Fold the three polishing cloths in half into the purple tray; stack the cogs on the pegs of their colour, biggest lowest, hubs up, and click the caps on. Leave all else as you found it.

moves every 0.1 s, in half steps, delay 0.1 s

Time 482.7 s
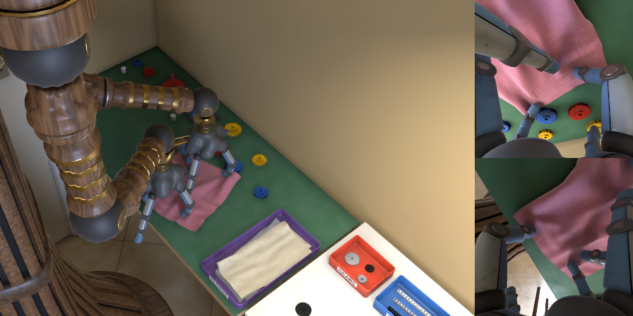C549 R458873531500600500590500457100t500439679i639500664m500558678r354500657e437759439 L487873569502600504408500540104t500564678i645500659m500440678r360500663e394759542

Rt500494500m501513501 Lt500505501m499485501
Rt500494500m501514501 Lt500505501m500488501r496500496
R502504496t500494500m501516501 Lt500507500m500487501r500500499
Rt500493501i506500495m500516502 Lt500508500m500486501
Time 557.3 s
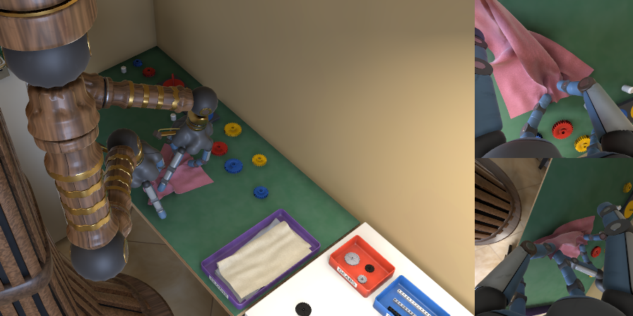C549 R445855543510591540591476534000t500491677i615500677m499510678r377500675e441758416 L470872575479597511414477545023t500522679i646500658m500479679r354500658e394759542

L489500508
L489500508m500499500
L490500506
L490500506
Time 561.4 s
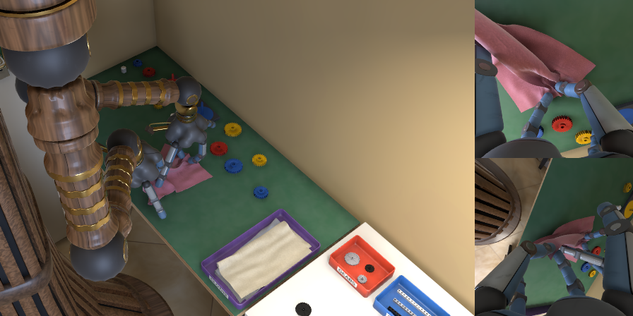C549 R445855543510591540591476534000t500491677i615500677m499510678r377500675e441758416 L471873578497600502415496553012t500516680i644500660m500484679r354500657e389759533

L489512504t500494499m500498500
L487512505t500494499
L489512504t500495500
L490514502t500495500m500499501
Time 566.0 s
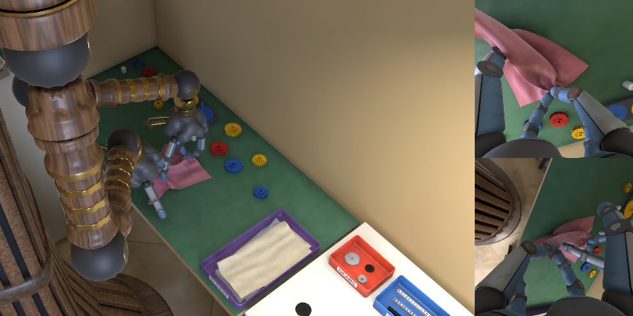C549 R445855543510591540591476534000t500491677i615500677m499510678r377500675e441758416 L470867579496600502414496550000t500504677i615500677m500485677r384500677e388759531

L500486500500496500500
L499488502
L500490500500498500500
hold
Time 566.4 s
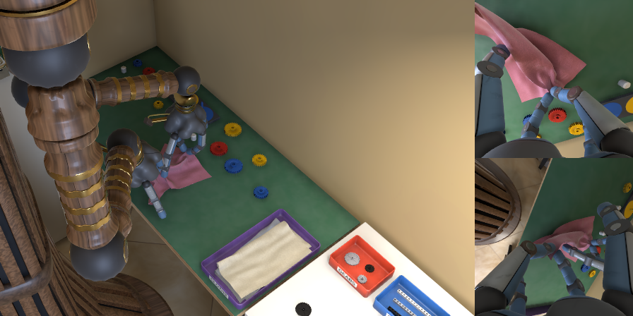C549 R445855543510591540591476534000t500491677i615500677m499510678r377500675e441758416 L470864579496600502413496549000t500504677i615500677m500485677r384500677e387759530

L498496499
hold
hold
hold
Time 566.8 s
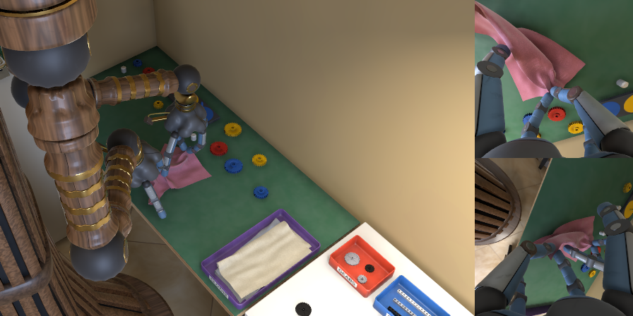C549 R445855543510591540591476534000t500491677i615500677m499510678r377500675e441758416 L470863579496600502412496548000t500504677i615500677m500485677r384500677e387759530

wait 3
R499498497499504502500 L500496500501498498500
R499496497496510505500 L500492500
R498496499492514507500 L500488500498496499500
R498494499492518507500 L502484501496496498500
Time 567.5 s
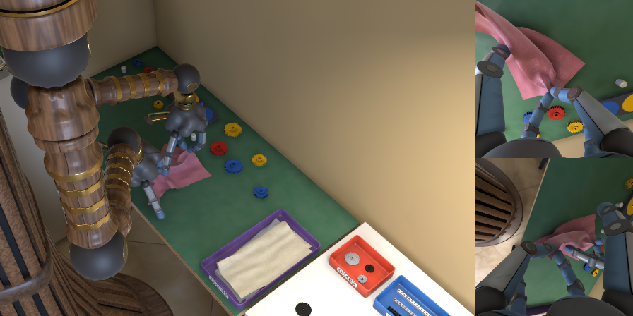C549 R445854542509592538593478531000t500491677i615500677m499510678r377500675e440758417 L470863580497600502412496547000t500504677i615500677m500485677r384500677e387759529

R499494497491520509500 L503484504496496498500e505500494
R497494496491518509500 L502484501496496498500e505500494
R497494496491518509500 L502484501499496497500
R499496497489520508500 L502484501499496497500
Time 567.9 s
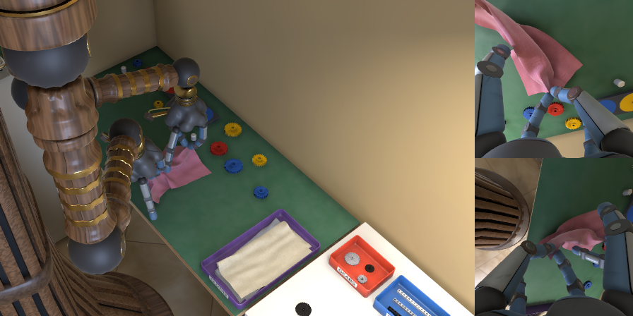C549 R444853542507595530598487517000t500491677i615500677m499510678r377500675e439759420 L471859580498600499410499544000t500504677i615500677m500485677r384500677e388759528

R499496497489520508500 L502484501496496498500
R499494497491518509500 L503484504496496498500
R500492496492518507500 L504484502498496499500
R502490496492520507500 L505482498498496499500
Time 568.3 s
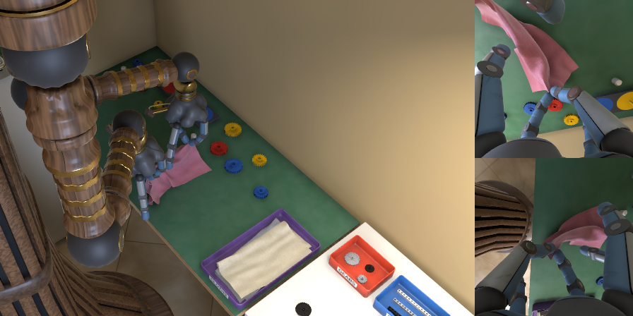C549 R444853541505597523600494504000t500491677i615500677m500510677r377500675e438759424 L472856580500600497409501541000t500504677i615500677m500485677r384500677e388759528

R503488493491520509500 L507480495
R505486489491518509500 L510480494499500497500
R507484490491518509500 L511480490499502497500
R509484491489520508500 L510478489
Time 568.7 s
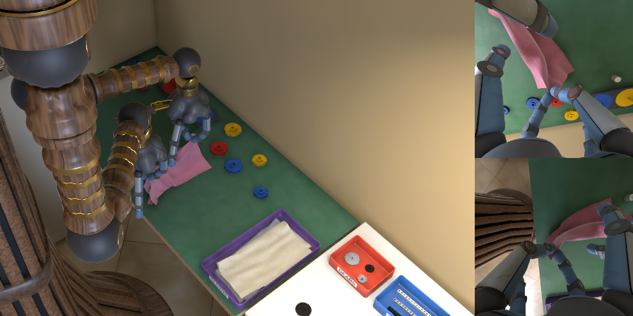C549 R446850539501599516599501488000t500491677i615500677m500510677r377500675e437759426 L474851580501600496408502540000t500504677i615500677m500485677r384500677e388759528

R510482489489520508500 L511478490
R510482489491518509500 L511478490
R510482489491518509500 L512478488498502499500
R510482489492518507500 L513478486
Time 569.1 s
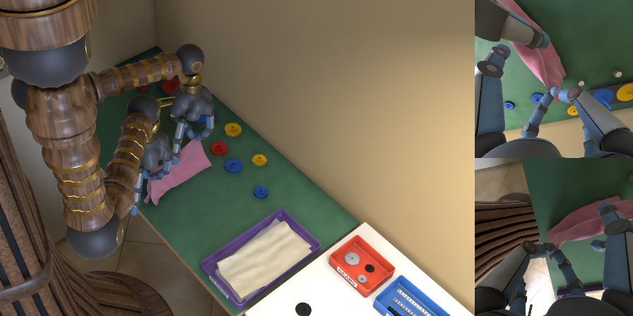C549 R448846537496600509596506473000t500491677i615500677m500510677r377500675e437760429 L477847578501600496409503541000t500504677i615500677m500485677r384500677e388759528

R511484485493514505500 L514480485
R513484482494510504500 L515482483500502500500
R517484479497506501500 L518482480
R518484477499504497500 L522482477
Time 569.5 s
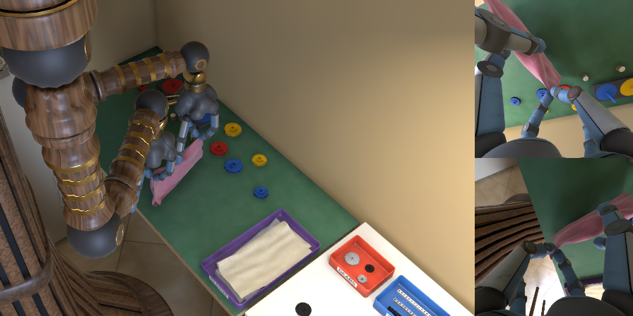C549 R451842534493600505593508463000t500491677i615500677m500510677r377500675e437760429 L481843574501600496409503542000t500504677i615500677m500485677r384500677e388759529

R518484477 L522484477500502500500
R518484477 L522484477
R518486477498502499500 L520484476499502497500
R517484479499502497500 L520484476
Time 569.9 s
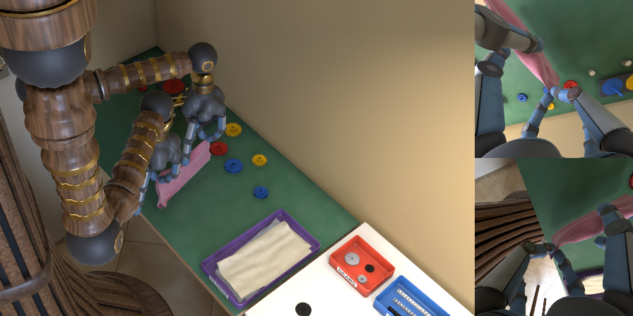C549 R455839529494600504592507462000t500491677i615500677m500510677r377500675e437759425 L486839569501600496410503543000t500504677i615500677m500485677r384500677e389759532

R516484481499502497500 L519484478500502500500
R513486482 L516486481
R510492485 L511490485498502499500
R507494490e507498495 L509494491
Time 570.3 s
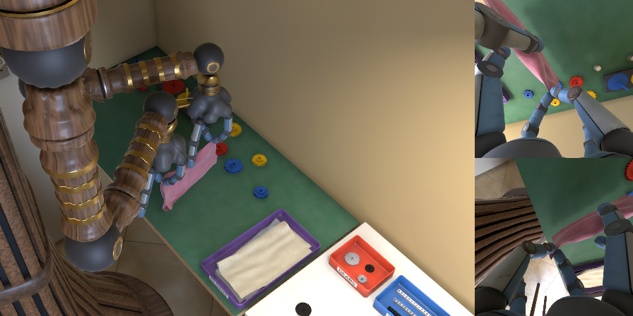C549 R459836525495600504592506461000t500491677i615500677m500510677r377500675e437759421 L490836565501600496410503544000t500504677i615500677m500485677r384500677e390759535

R503496495498500499500
L499498497
hold
hold
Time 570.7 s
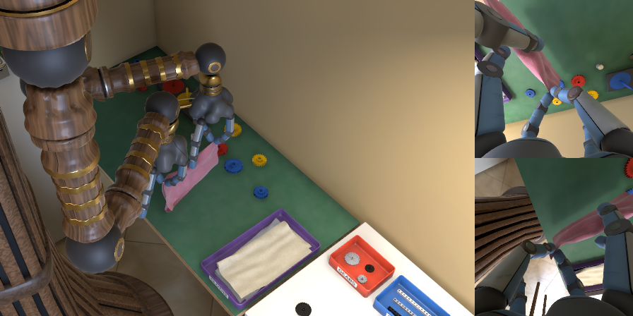C549 R460835524495600503592506461000t500491677i615500677m500510677r377500675e438759421 L491836564502600495410504544000t500504677i615500677m500485677r384500677e391759536

hold
hold
hold
hold
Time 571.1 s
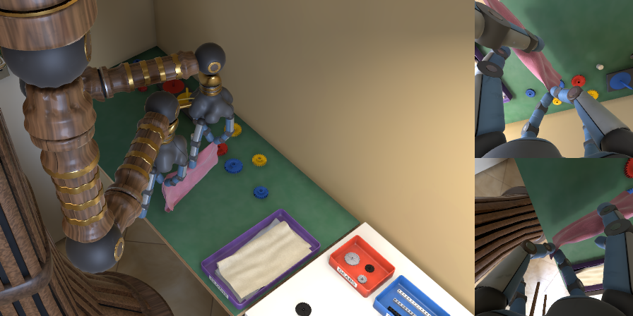C549 R459835524495600503592505460000t500491677i615500677m500510677r377500675e438759421 L491836564502600495410504544000t500504677i615500677m500485677r384500677e391759536

hold
hold
L498498499
hold
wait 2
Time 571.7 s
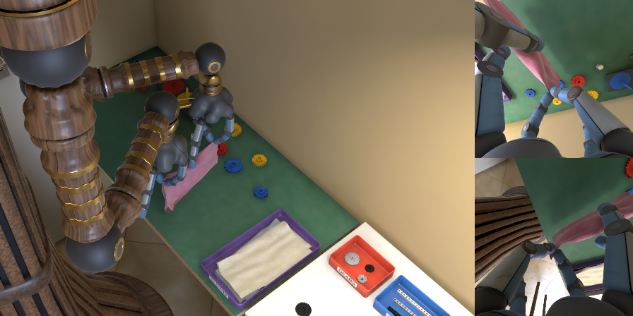C549 R460835524495600503592505460000t500491677i615500677m500510677r377500675e438759421 L491836564502600495410504544000t500504677i615500677m500485677r384500677e391759536

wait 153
R506492492501502498500 L507492490502502501500
R514486485501504498500 L518486480502504501500
R521480475500504500500 L527480471500504500500
R525476470500506500500 L532474465500504500500
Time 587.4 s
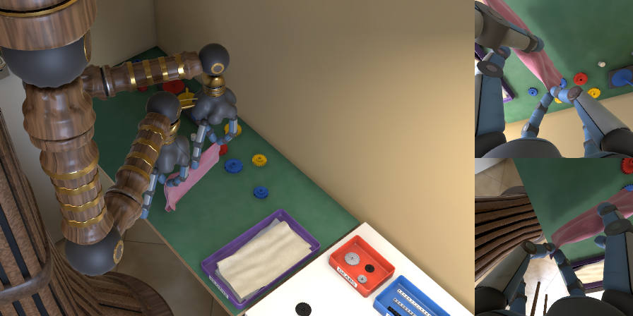C549 R462833522496600504591505459000t500491677i615500677m500510677r377500675e438759419 L494834561501600496411503546000t500504677i615500677m500485677r384500677e392759538

R526476468500506500500 L536472462500506500500
R526474468500506500500 L536474462500508500500
R529474467500506500500 L535474464498506499500
R529476467500506500500 L535474464498506499500
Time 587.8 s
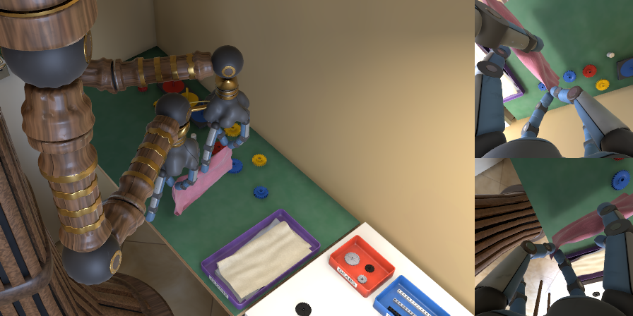C549 R468828515496600504589505455000t500491677i615500677m500510677r377500675e437758414 L503828553501600497414502550000t500504677i615500677m500485677r384500677e397759547

R529476467500506500500 L534474461498506499500e538490554
R530478466e505496480 L535476459498504499500
R531480464498504499500 L536478462498504499500
R531480464 L538480458
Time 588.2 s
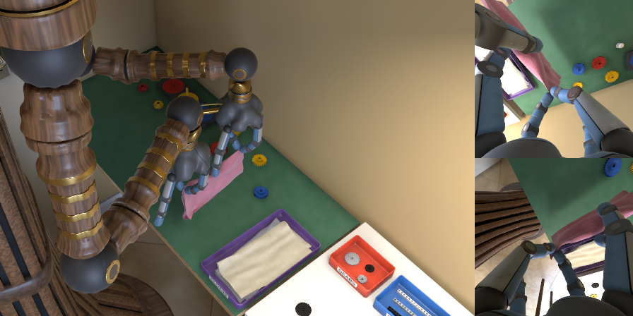C549 R475823507496600505587506451000t500491677i615500677m500510677r377500675e437757409 L511823544501600497415502553000t500504677i615500677m500485677r384500677e405757558

R533482463500502500500 L537482460498502499500
R533482463500504500500 L537480460498504499500
R532482462 L537480460
R531482464498502499500 L537480460499502497500
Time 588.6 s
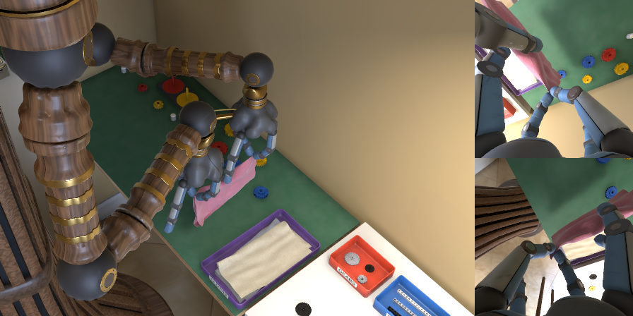C549 R483819499496600505586506449000t500491677i615500677m500510677r377500675e437756405 L519819535500600496417502555000t500504677i615500677m500485677r384500677e417753564

R532482462498504499500e502496486 L537480460499504497500
R531482464 L537480460498504499500
R533482465500502500500 L537482460
R533482463500504500500 L535482459498502499500
